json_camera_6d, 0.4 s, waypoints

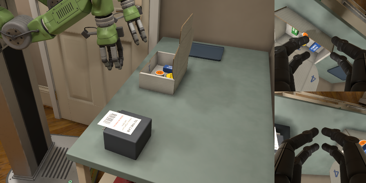R -79 -96 920, 16 82 55, 16 -57 81, 4, tips 19 -10 147, 18 10 147, -18 10 147, -18 -10 147. L 13 -234 1173, 34 89 29, -10 -28 96, 42, tips 19 29 147, 18 -29 146, -18 -30 147, -18 30 146. Base. Camera 597, 0 -83 -55
{"right": {"position": [-0.079, -0.096, 0.920], "rotation": [-0.976, 0.041, 0.216, 0.155, -0.569, 0.808], "gripper": 0.004, "thumb": [0.019, -0.010, 0.147], "index": [0.018, 0.010, 0.147], "middle": [-0.018, 0.010, 0.147], "ring": [-0.018, -0.010, 0.147]}, "left": {"position": [0.013, -0.234, 1.173], "rotation": [-0.936, 0.351, 0.002, -0.102, -0.277, 0.956], "gripper": 0.042, "thumb": [0.019, 0.029, 0.147], "index": [0.018, -0.029, 0.146], "middle": [-0.018, -0.030, 0.147], "ring": [-0.018, 0.030, 0.146]}, "base": [0.000, 0.000, 0.000]}

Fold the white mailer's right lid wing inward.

{"right": {"position": [-0.037, -0.090, 0.914], "rotation": [-0.859, -0.366, 0.359, 0.511, -0.655, 0.556], "gripper": 0.041, "thumb": [0.019, -0.030, 0.147], "index": [0.018, 0.030, 0.147], "middle": [-0.018, 0.030, 0.147], "ring": [-0.018, -0.030, 0.147]}, "left": {"position": [0.013, -0.234, 1.172], "rotation": [-0.936, 0.352, 0.003, -0.101, -0.277, 0.955], "gripper": 0.026, "thumb": [0.019, 0.019, 0.147], "index": [0.018, -0.021, 0.146], "middle": [-0.018, -0.021, 0.147], "ring": [-0.018, 0.023, 0.146]}, "base": [0.000, 0.000, 0.000]}
